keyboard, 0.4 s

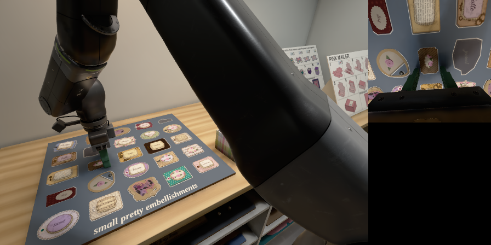R -260 380 442, 0 100 -1, -47 1 88, 49. Base. Camera 403, -1 49 87, 100 1 0

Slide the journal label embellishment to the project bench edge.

> d2 r3 w1 e1
